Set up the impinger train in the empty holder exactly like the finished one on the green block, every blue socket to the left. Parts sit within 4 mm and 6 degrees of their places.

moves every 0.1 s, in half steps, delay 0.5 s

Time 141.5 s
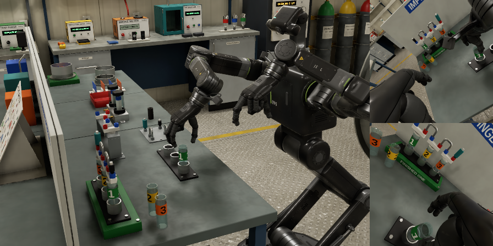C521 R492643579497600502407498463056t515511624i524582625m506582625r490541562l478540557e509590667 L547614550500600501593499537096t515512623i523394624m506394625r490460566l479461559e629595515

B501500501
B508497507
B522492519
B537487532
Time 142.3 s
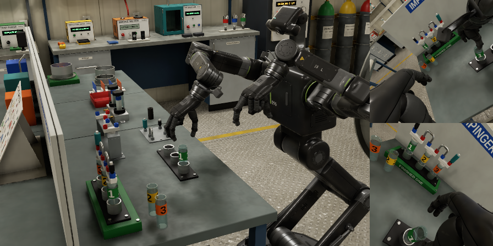C521 R491638576496600502408497461056t515511624i524582625m506582625r490541566l479539559e506588665 L547614548500600501592500539096t515512623i523394624m506394625r490460566l479461559e628595515

L514494503499500502500 B521493519
hold
L512494507
hold
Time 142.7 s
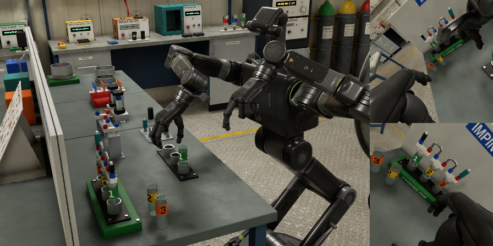C521 R477640561497600501413498450056t515511624i524582625m506582625r490541566l479539559e484588651 L535614539501600501587499549096t515512623i523394624m506394625r490460566l479461559e622595516

hold
hold
hold
hold
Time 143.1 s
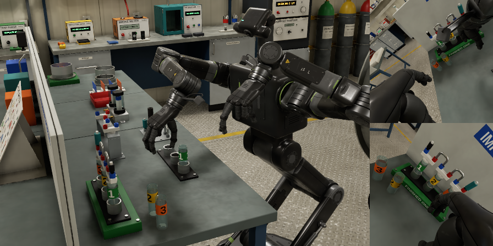C521 R476639556497600501415498447056t515511624i524582625m506582625r490541566l479539559e478588646 L536614537500600500585500552096t515512623i523394624m506394625r490460566l479461559e622595517

hold
hold
hold
hold
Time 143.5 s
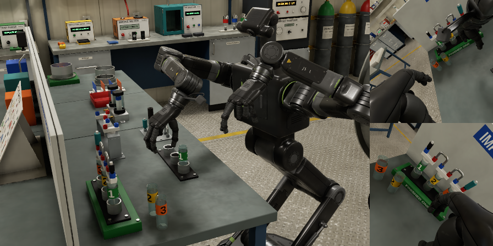C521 R476639556497600501415498447056t515511624i524582625m506582625r490541566l479539559e479588647 L535614537500600500585500552096t515512623i523394624m506394625r490460566l479461559e622595517

R498478503 L482498491500502500500t500495501i500508501m500505500
R498454508 L461498479500504500500t500490501i500514501m500511500
R490424520498500499500 L439498462500506500500t500489501i501514501m500512500
R479410534 L422500455500506500500t500487500i501511500m500512500
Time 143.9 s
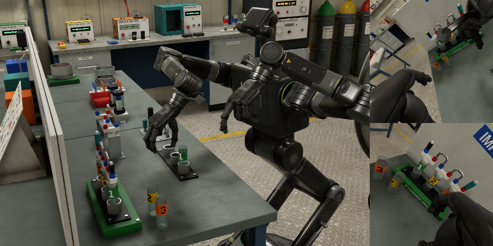C521 R476639556497600501415498447056t515511624i524582625m506582625r490541566l479539559e478588647 L535614537500600500585500552096t515512623i523394624m506394625r490460566l479461559e621595517

R465408553e491460549 L411504446498506499500t500488500i500510500m500512500
R455418569e486464564 L405506444497506501500t500489500i500504500m500511500e437484496
R447434582501500498500e478474578 L403510440499506502500i500504500m500505500e437488499
R442448591e474486585 L405514441499506502500t500496500e436492501
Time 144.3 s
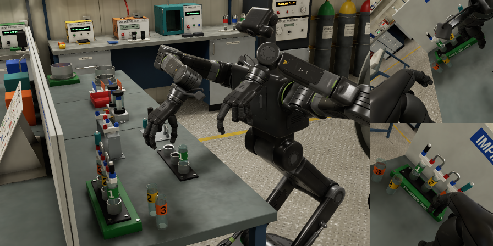C521 R475632557497600501415498447056t515511624i524582625m506582625r490541566l479539559e479585648 L529614533500600501586499550083t515503624i523407626m506403625r490460566l479461559e618594516

R439462596499500497500e473496586 L406522440499504502500t501484499i499510500m500507499r500499498l500500498
R436472597e474504592 L407528441499504502500t500497500i500501500m500502500r500499500l501500500
R435482598e477510594 L408536443499506502500t500502500l500500501
R435488601 L413544447499506502500r500500501l500500501
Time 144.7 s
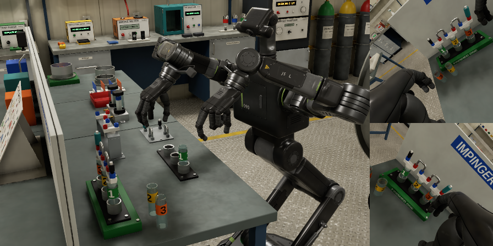C521 R467617569497600501415498447056t515511624i524582625m506582625r490541566l479539559e476579660 L511616522501600501588499547060t515490624i524415626m506416625r490460566l479461559e605591515

R435492601 L420558451498506503500
R435496601 L429570454498506503500
R436504597501500498500 L444584465497506501500
R440508590499500497500e498524576 L461586476497506501500
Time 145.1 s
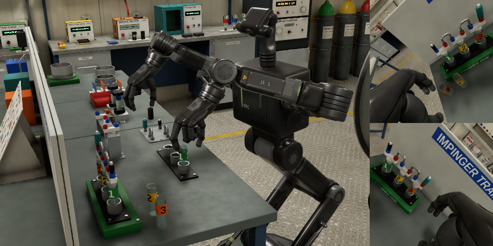C521 R454611587499600500415499447056t515511624i524582625m506582625r490541566l479539559e471579678 L493621510501600501590499544050t515484624i524419626m506419625r490459566l479461559e591591516

R455514569 L479576489499506502500
R472516549 L491554495e497522498
R491512523 L501528498499502502500
hold
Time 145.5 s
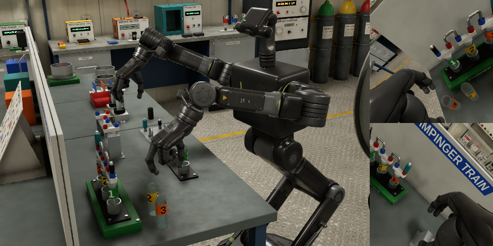C521 R442611606499600500415499447056t515511624i524582625m506582625r490541566l479539559e468584696 L479635501501600500592499540055t515488624i524418626m506418625r490459566l479461560e579597517

R502498501
hold
hold
hold
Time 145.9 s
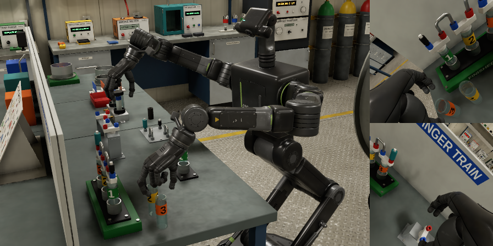C521 R435614616500600500415500447056t515511624i524582625m506582625r490541566l479539559e468587704 L476646499500600500593500537055t515488624i524418626m506418625r490459566l479461560e576602517

L501496503
L502494504
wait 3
L501514503t500496500i500503500m500503500
L501532503502502501500t500494500i500505500m500505500
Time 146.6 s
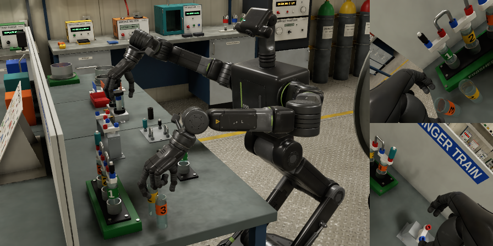C521 R435614616500600500415500447056t515511624i524582625m506582625r490541566l479539559e468587705 L476647499500600500593500537055t515488624i524418626m506418625r490459566l479461560e577602517

L501548503i500505500
L500548500t500495500i500505500m500505500
L502538501t500496500i500505500m500505500
L502526501i500505500m500505500
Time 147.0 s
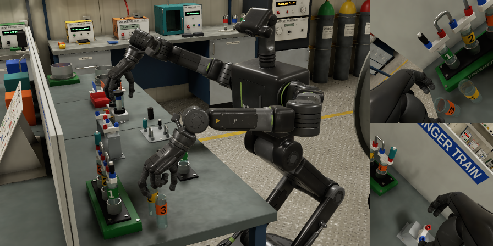C521 R435614616500600500415500447056t515511624i524582625m506582625r490541566l479539559e468587705 L476647499500600500593500537055t515488624i524418626m506418625r490459566l479461560e577602517

Lt500496500i500506500m500505500
L502502501t500496500i500506500m501505500
Lt500496500i500506500m501505500
Lt500496500i500506500m500505500
